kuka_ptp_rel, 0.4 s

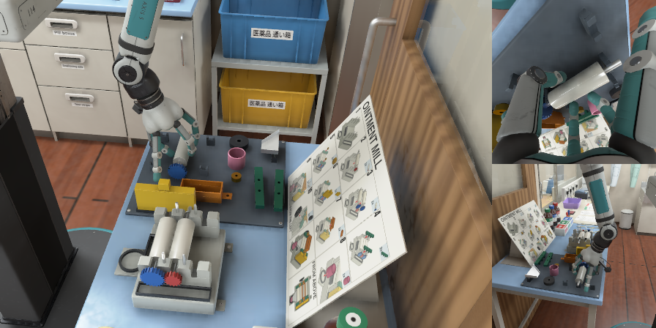R joints -11 69 130 7 -43 5, 408 49 35, 41 0 -91, 91 0 41, 50, tips 0 -33 147, 113 -37 129, 20 27 146, -19 26 147, -113 -37 129. Torso joints 929. Base. Camera 617 -831 776, -4 75 -66, 100 8 4

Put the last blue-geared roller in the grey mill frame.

PTP_REL {A1 -0.07, A2 0.33, A3 -0.32, A4 0.05, A5 -0.01, A6 0.03}
GRIP(47.8)
SET_thumb({thumb_x 0.0, thumb_y 3.0, thumb_z 0.0})
SET_ring({ring_x 1.3, ring_y -1.2, ring_z -0.1})
